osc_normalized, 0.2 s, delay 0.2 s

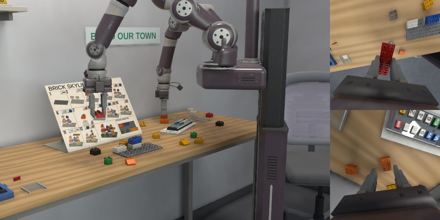R 380 -444 844, 1 0 -100, -21 98 0, 47. L 482 288 982, 0 0 -100, -85 -52 -1, 31. Base. Camera -12 1624 1261, 18 -96 -19, -98 -18 -1

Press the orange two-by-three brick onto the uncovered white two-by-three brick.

[0.001, 0.006, -0.100, 0.000, 0.000, 0.000, 0.01, 0.000, 0.000, 0.000, 0.000, 0.000, 0.000, 1.00, 0.000, 0.000, 0.000]
